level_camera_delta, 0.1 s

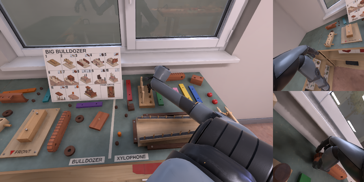R 152 523 722, 17 93 34, -1 -34 94, 18, tips 17 22 124, 26 70 125, 6 44 75, -13 40 67. L -557 315 -72, 0 100 0, 70 0 -72, 96, tips 17 13 122, 29 -106 123, 6 -107 125, -18 -107 121. Base. Head -44 42. Camera 555, 0 67 74, 100 0 0

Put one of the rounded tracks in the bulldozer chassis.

R501501500500500500499t500500500i500500500m500499500r500500499 L500500500 B500500500
